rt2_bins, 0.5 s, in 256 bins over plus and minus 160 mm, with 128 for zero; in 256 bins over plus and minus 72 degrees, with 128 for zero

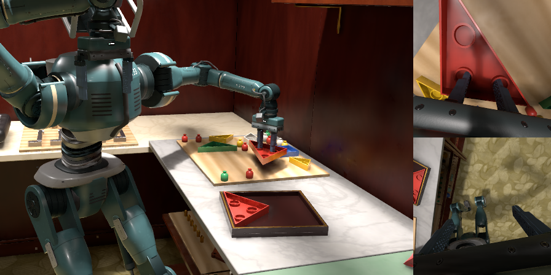R 355 -217 400, 0 0 -100, 0 -100 0, 110. L 263 575 80, 1 0 -100, -100 0 -1, 44. Base. Camera 1242 -884 600, -63 73 -27, 75 66 3

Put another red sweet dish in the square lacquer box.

0 128 128 128 128 128 128 0 200 38 128 129 127 61 175 128 128 128
